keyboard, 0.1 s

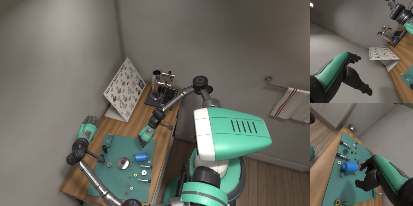R -41 1175 661, -22 97 5, -48 -7 -87, 21, tips 15 22 124, 15 72 126, 6 44 74, -10 40 66, -21 39 60. L -310 922 591, -25 76 60, -39 49 -78, 96, tips 15 12 123, 21 -106 124, 4 -106 125, -13 -107 122, -28 -104 102. Base. Camera 2084, 1 76 65, 100 -2 0

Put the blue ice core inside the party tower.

R> d3 f7 s5 q4
